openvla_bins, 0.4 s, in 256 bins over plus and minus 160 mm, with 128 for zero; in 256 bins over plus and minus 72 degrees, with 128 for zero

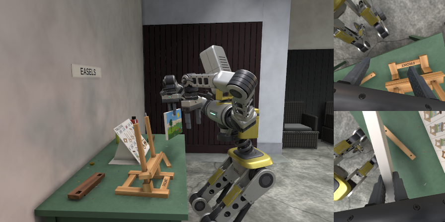R 36 17 1376, 8 99 8, -91 4 41, 16. L 129 61 1053, 10 98 19, -62 21 -75, 78. Base. Camera 1198, -1 -99 -14

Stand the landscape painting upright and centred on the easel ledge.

128 128 128 128 128 128 1 128 128 128 128 127 128 181 128 128 149
